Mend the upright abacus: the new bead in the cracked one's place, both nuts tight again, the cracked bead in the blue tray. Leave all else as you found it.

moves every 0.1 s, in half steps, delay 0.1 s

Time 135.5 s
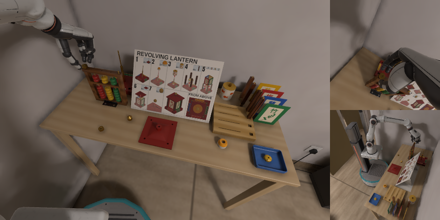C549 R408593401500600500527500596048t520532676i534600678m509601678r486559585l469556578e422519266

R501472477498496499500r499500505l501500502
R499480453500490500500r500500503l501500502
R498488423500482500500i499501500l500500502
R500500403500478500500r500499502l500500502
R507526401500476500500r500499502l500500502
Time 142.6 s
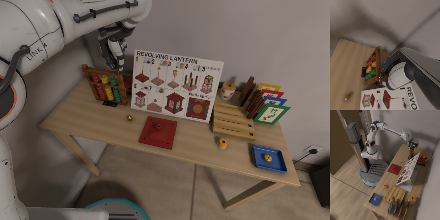C549 R449592392500600500423500563014t521547676i534583678m509582678r485561579l469560573e443526278

hold
R501500498
R501502498
R501506498t503517495i498489496m500493497
R499508497
R499508497
R501508498
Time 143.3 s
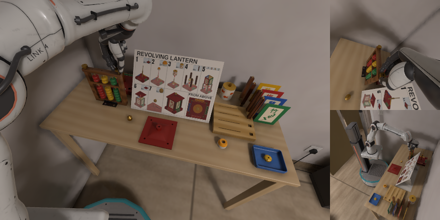C549 R449594392500600500423500563014t522547676i534582678m509582678r485561579l469559573e443526278

R501510498
R499508497
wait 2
Rt501509498i499495499m500497499
Rt501500500i500500501m500499500
Rt500499500i500501500m500501500
Rt500499500i500502500m500502500
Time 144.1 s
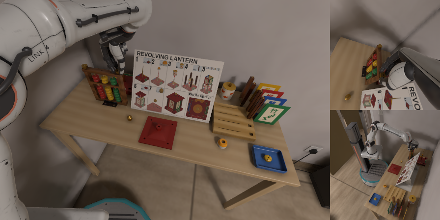C549 R449596392500600500423500563017t521545677i535583679m509583678r485561579l469559573e443526278

Rt500499500i500502499m500503500
R499496502t500498500i500503500m500503500
R493494521t500492500i500510500m500511500r500498505l501498503
R486494535t500488499i499512500m500513500l500498504
R484498516t500491499m500509500r501496506l501497508
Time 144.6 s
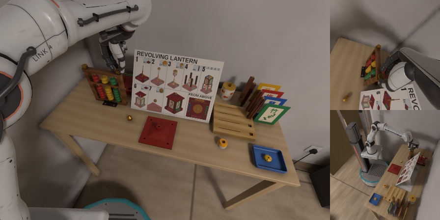C549 R448595396500600500423500563040t522532677i534593678m509594678r485559583l469558575e443528282

R483498486t500497498r500499507l500499505
R479496474t501501499r500499506l501500504
R473496481t501503499r500500506l501500502
R468498496t501504500r500500503l501500502
R469500511t501506500r500500503l500500502
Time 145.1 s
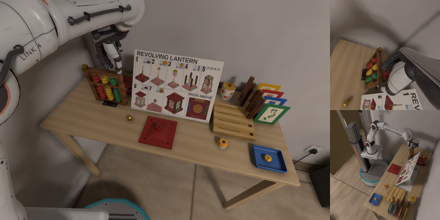C549 R442595393500600500423500563048t522527676i534597678m509597678r486557592l469556582e440525278

R478500522t500507500l500500502
R490500530t498510500
R506500532t495509499l501499501
R522500528t491507499l501499501
R534500518t489502500
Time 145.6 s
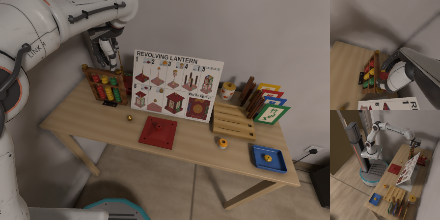C549 R440595400500600499423500564036t524540675i534597678m509597678r486557594l470556584e441529284

R537500502t493497501
R534500486t494493501
R528500473t497490502
R513500466t501489502
R497500465t504490502
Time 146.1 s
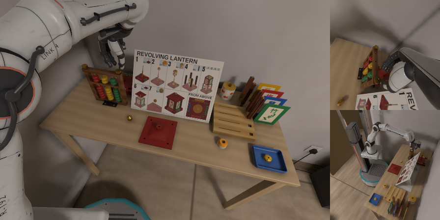C549 R447595398500600501423500563037t513539676i534597678m509597678r486557594l470555585e443529283

R482500471t507493501
R471500480t509498501
R466498495t508502500
R467498510t506505500
R478500522t502507499
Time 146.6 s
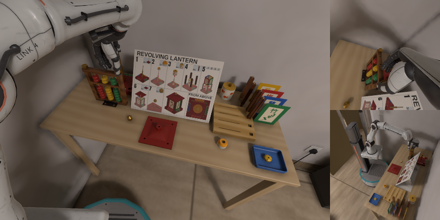C549 R440596394500600500423500564050t524526678i534597678m509597678r486557594l470555585e440526278

R490500530t499509499
R507498530t496509499
R520498528t492507499
R534498518t489503499
R539498502t491498499
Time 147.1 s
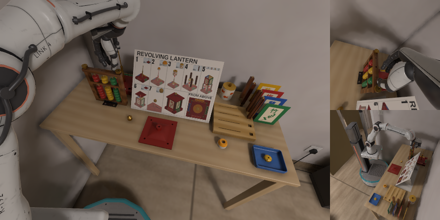C549 R441596401500600500423500564034t525542675i534597678m509597678r486557594l470555585e442530285

R536500487t493494500
R528498473t494488502
R514498465t499487503
R499502464t503487503
R482502471t506491502
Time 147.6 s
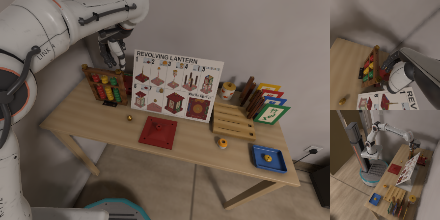C549 R447595396500600501423499563044t513532676i534597678m509597678r486557594l470555585e443527280

R471502480t508496501
R468500496t507501500
R470498509t505505500
R479498520t502507499
R489498528t499509499
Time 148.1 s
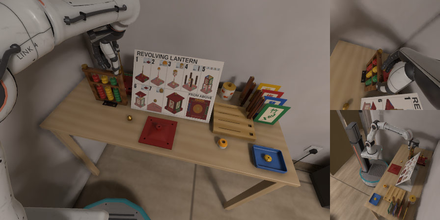C549 R439596395500600500423500564050t526526678i534597678m509597678r486557594l470555585e440526279

R506498532t496510499
R520500528t493509499
R534500519t488507499
R540500505t488500500
R536500487t492495500
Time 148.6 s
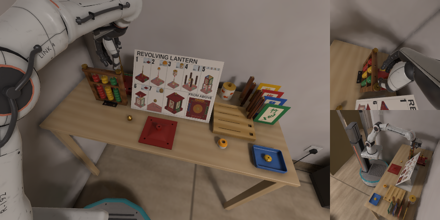C549 R443596401500600500423500564030t522545675i534597678m509597678r486557594l470555585e442530285

R530498472t494489501
R514498465t499487502
R501500465t503487502
R495502475t506491502
Rt508496501
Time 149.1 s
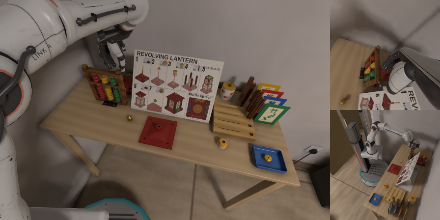C549 R446596395500600501423500563045t514531676i534597678m509597678r486557594l470555585e443527280

Rt507500501
Rt505502500
R499498497t501504500
R488498492t500505500
R475498487t499506500
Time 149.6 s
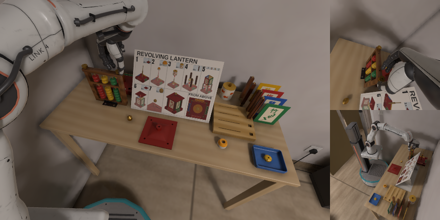C549 R445596394500600500423500563047t521529677i534597678m509597678r486557594l470555585e442526279

R468496496t501507499
R467496510t501508499
R475498524t500510498
R488500530t497510498
R507500530
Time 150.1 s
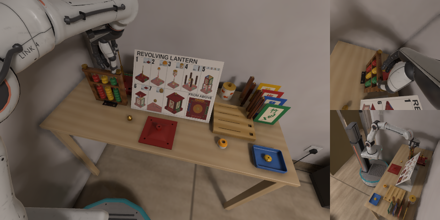C549 R438596397500600499423500564040t527536676i534597678m509597678r486557594l470555585e440527281

R522498528t492504499
R532498517t493499500
R534498500t495496501
R532498485t497493501
R528498473t499490502
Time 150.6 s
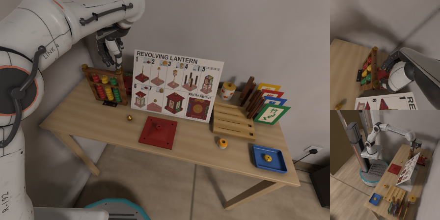C549 R445596401500600500423500563033t517543675i534597678m509597678r486557594l470555585e443530285

R511498466t502489502
R497500463t504489502
R481502468t507492502
R469502479t508497501
R464498494t506501500
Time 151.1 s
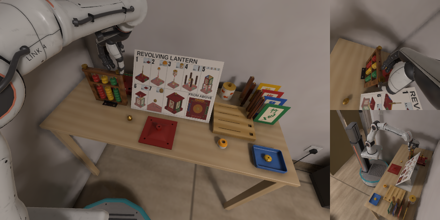C549 R444596393500600500423500563049t521527678i534597678m509597678r486557594l470555585e441526278

R468496508t503504499
R478498522t501505499
R488500530t499507499
R506500532t496507499
R522500528t492507499
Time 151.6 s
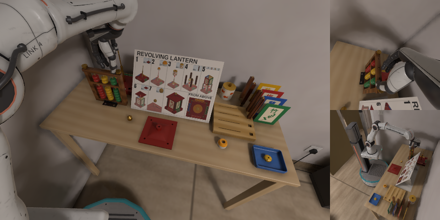C549 R438596399500600499423500564042t531534676i534597678m509597678r486557594l470555585e440528283

R536500518t489503500
R541498503t491499500
R539498485t492494501
R535498471t491487502
R523498461t492480504
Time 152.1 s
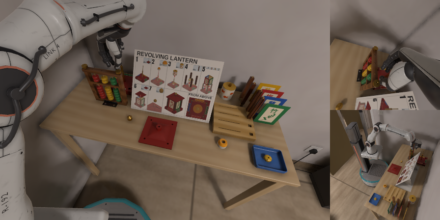C549 R444596400499600500423499563021t521555672i534597678m509597678r486557594l470555585e443529284

R512496458t495472505
R498494461t499463507
R492494466t503456508
R518504472t506454508
R545518485t511461504
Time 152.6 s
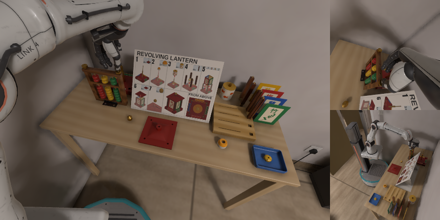C549 R445595392500600501422500563052t515524677i534597678m509597678r486557594l470555585e441525277

R537512497t507500501
R513498498t504519499
Rt501523499
hold
Rt500504499i500497500m500497500
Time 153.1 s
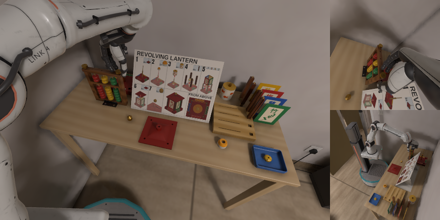C549 R449597392500600500423500563042t522533677i534597678m509597678r486557594l470555585e443526278

Rt499506500i500491500m500492500
R500500500t499510500i500488500m500488500
Rt500511500i500488500m500488500
R501498498t500512500i500494500m500495500
Rt500503500i500499500
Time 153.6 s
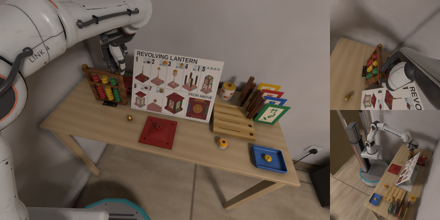C549 R449597392500600500423500563018t521544677i534584679m509585678r486557594l470555585e443526278

Rt501507497i499496498m500496497r500500498l500500498
Rt501514494i498491496m499491495r500500496l501500496
Rr500500496l501501496
Rt501515496i499491498m500491497r500500496l501501496
Ri499492498r500500496l501501496
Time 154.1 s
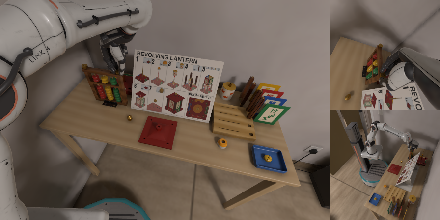C549 R449597392500600500423500563016t522546676i533583677m508583677r486557590l470556581e443526278

Rr500500496
Rt501518495i498491497m499491497r500501496l500501497
R499498497500508500500t501521493i498489496m499489495r500501496l500501497
R499498497500522500500t502522493r500501496l500501497
R499498497500532500500t501520494m500491496r500501496l500501497
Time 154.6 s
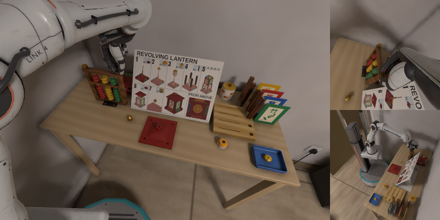C549 R449597392500600500428500569014t521547676i534582678m509582677r486558583l470558575e442525276

R499496497500536500500t503522493i497489496m500490496
R499496497503536499500r499502498l500501498
R501496498503538499500m499489495
R500496500503538499500t506515496i498493498m499492497r499502499l500501499
R500496500503536499500i498494498r500502499
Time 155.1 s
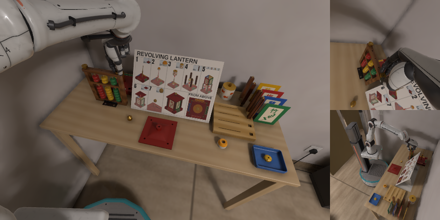C549 R449597392499600500456500590014t518547676i534580677m509583677r486560580l469559572e438520267

R501496498501536498500t508516496i498494498
R501496498501536498500t508519494i498492497m500491496
R500496500503538499500t508521493i498491496m500489494
R500496500503538499500t509523492i498490496m499488494
R500496500501536498500t509523493i497491497
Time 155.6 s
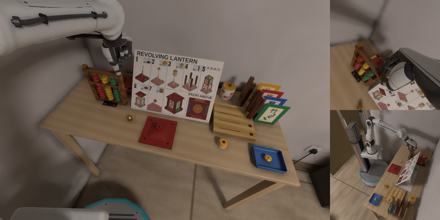C549 R449597392499600500489500599014t517547676i534580677m509583677r486561579l469560572e434518260

R501496498501538498500t510523493
R500494500501534498500
R500496500501522498500
R501496498501514498500t512523493
R503496499501514498500
